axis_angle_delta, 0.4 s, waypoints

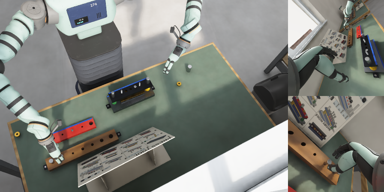R 592 -371 82, 0 0 -100, 100 0 0, 29, tips 13 19 104, 20 60 105, 6 60 105. L 470 250 264, 4 -17 -99, -59 79 -16, 69, tips 13 2 105, 20 -80 105, 5 -81 105. Base. Camera 976 -177 1229, -39 23 -89, 44 90 4

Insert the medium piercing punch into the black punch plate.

right position: 0.2 0.1 -2.3; rotation: 0.95 -0.31 -0.02 0.6; gripper: 2.9; thumb: 0.0 0.0 0.0; index: 0.0 0.0 0.0; middle: 0.0 0.0 0.0
left position: 0.0 0.0 0.0; gripper: 6.9; thumb: 0.0 0.1 0.0; index: 0.0 -0.1 0.0; middle: 0.0 0.0 0.0
base: 0.0 0.0 0.0
